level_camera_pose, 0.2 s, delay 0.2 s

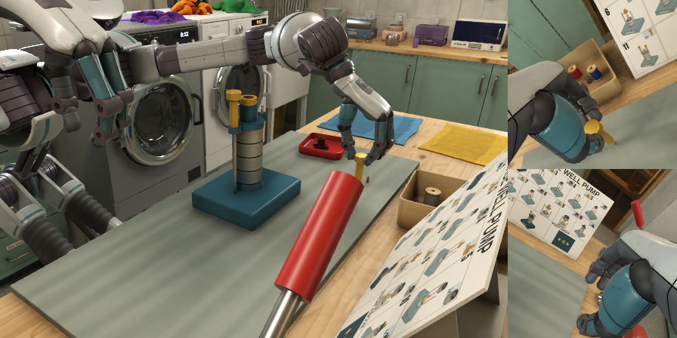R -202 174 484, 1 100 0, 81 -1 -58, 49, tips 21 23 153, 34 92 154, 9 93 155. L 236 359 824, 0 100 0, -87 0 49, 17, tips 22 -40 153, 34 -78 154, 9 -77 154. Camera 1374, 1 44 90, 100 -1 0
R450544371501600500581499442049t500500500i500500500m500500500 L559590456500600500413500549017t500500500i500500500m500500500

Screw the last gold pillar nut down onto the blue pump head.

R450544371501600500581499442050 L557585456500600500413500550002t502477492i498513496m499510496
